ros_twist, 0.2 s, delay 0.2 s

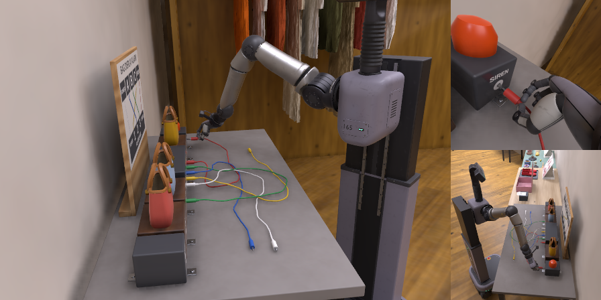R 179 -680 32, 42 -25 -87, -51 -86 1, 0, tips 17 29 90, 18 45 92, 6 36 55, -8 34 50. Base. Camera 1209 510 562, -66 -66 -35, -70 72 -4

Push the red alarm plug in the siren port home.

twist: {linear: {x: 0.024, y: -0.017, z: -0.001}, angular: {x: 0.00, y: 0.00, z: 0.00}}
gripper: {position: 0.000}
thumb: {thumb_x: 0.000, thumb_y: 0.000, thumb_z: 0.000}
index: {index_x: 0.000, index_y: 0.000, index_z: 0.000}
middle: {middle_x: 0.000, middle_y: 0.005, middle_z: -0.003}
ring: {ring_x: 0.000, ring_y: 0.000, ring_z: 0.000}
cmd_vel: {linear: {x: 0.000, y: 0.000}, angular: {z: 0.00}}
